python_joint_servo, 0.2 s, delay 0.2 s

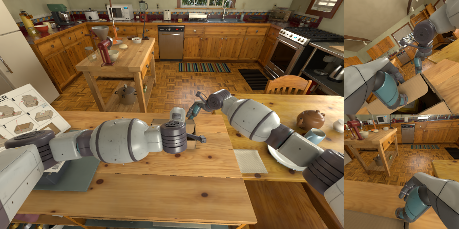R joints 74 28 -66 78 62 -54 56, 828 7 48, -20 51 -84, 98 2 -22, 31, tips 21 33 154, 30 84 155, 6 85 155. L joints 71 39 -77 125 0 -93 84, 661 58 143, 43 6 -90, -89 -12 -43, 34, tips 21 -30 153, 30 -85 155, 6 -85 154. Torso joints 524. Base. Head 9 41. Camera 165 13 647, 74 11 -66, 15 -99 0
right.servo_j([1.300, 0.494, -1.155, 1.368, 1.077, -0.949, 0.983])
right.gripper.move(0.031)
right.move_thumb(0.021, 0.033, 0.154)
right.move_index(0.030, 0.084, 0.155)
right.move_middle(0.006, 0.085, 0.155)
left.servo_j([1.245, 0.675, -1.347, 2.190, -0.007, -1.624, 1.461])
left.gripper.move(0.034)
left.move_thumb(0.021, -0.030, 0.153)
left.move_index(0.030, -0.085, 0.155)
left.move_middle(0.006, -0.085, 0.154)
torso.move(0.524)
base.move(0.000, 0.000, 0.000)
head.move(0.151, 0.720)

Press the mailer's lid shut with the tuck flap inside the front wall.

right.servo_j([1.299, 0.494, -1.155, 1.367, 1.076, -0.947, 0.983])
right.gripper.move(0.034)
right.move_thumb(0.021, 0.030, 0.153)
right.move_index(0.030, 0.085, 0.155)
left.servo_j([1.187, 0.686, -1.395, 2.203, -0.130, -1.603, 1.501])
left.gripper.move(0.018)
left.move_thumb(0.022, -0.037, 0.152)
left.move_index(0.030, -0.080, 0.154)
left.move_middle(0.006, -0.084, 0.154)
